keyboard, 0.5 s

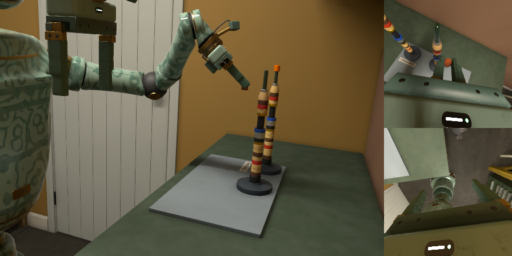R -159 68 534, 0 100 0, -28 0 -96, 110. L 150 97 956, 73 68 -9, -12 0 -99, 17. Base. Camera 428, 1 24 97, 100 -6 0

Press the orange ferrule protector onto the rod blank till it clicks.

L> d20 r61 w30 x9
